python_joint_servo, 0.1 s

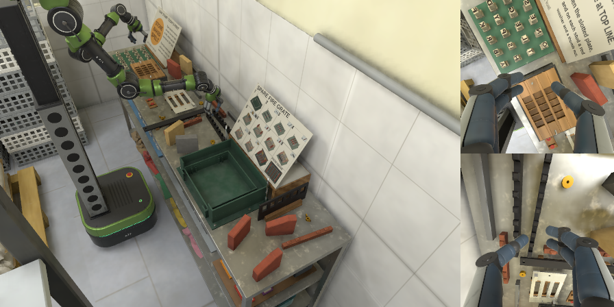R joints 14 20 72 21 -56 147, 644 -325 123, 1 1 -100, -98 -22 -1, 28, tips 0 -23 146, 12 22 147, -12 22 147. L joints 31 0 116 27 -82 117, 483 430 238, 14 25 -96, 87 -49 0, 44, tips 0 31 146, 12 -30 146, -12 -30 146. Torso joints 839. Base. Camera 33 -1630 1247, 34 62 -71, 88 -47 1
right.servo_j([0.242, 0.344, 1.254, 0.361, -0.974, 2.574])
right.gripper.move(0.028)
right.move_thumb(0.000, -0.023, 0.146)
right.move_index(0.012, 0.022, 0.147)
right.move_middle(-0.012, 0.022, 0.147)
left.servo_j([0.547, -0.007, 2.020, 0.474, -1.428, 2.048])
left.gripper.move(0.044)
left.move_thumb(0.000, 0.031, 0.146)
left.move_index(0.012, -0.030, 0.146)
left.move_middle(-0.012, -0.030, 0.146)
torso.move(0.839)
base.move(0.000, 0.000, 0.000)

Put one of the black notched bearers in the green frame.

right.servo_j([0.229, 0.349, 1.164, 0.183, -0.815, 2.860])
left.move_index(0.012, -0.030, 0.147)
left.move_middle(-0.012, -0.030, 0.147)
